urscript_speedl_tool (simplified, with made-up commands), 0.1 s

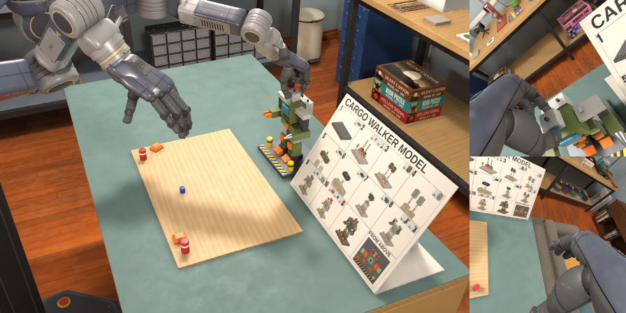R -150 503 809, 0 100 0, 97 0 -25, 96, tips 15 -12 123, 21 106 124, 4 106 125, -13 107 122, -28 104 102. L 161 688 1255, 0 100 0, -92 0 -40, 14, tips 15 -26 124, 16 -65 125, 6 -45 63, -10 -42 56, -22 -42 51. Base. Camera 914, 0 59 81, 100 1 0

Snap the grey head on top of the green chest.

right: speedl(in_tool([0.000, 0.000, 0.000, 0.00, 0.00, 0.00]), a=5)
right: rq_move(0)
right: set_thumb([0.000, 0.000, 0.000])
right: set_index([0.000, 0.000, 0.000])
right: set_middle([0.000, 0.000, 0.000])
right: set_ring([0.000, 0.000, 0.000])
right: set_little([0.000, 0.000, 0.000])
left: speedl(in_tool([0.007, -0.005, 0.014, 0.08, -0.03, -0.05]), a=5)
left: rq_move(255)
left: set_thumb([0.000, 0.000, 0.000])
left: set_index([0.000, 0.000, 0.000])
left: set_middle([0.000, 0.000, 0.000])
left: set_ring([0.000, 0.000, 0.000])
left: set_little([0.000, 0.000, 0.000])
set_base([0.000, 0.000, 0.00])
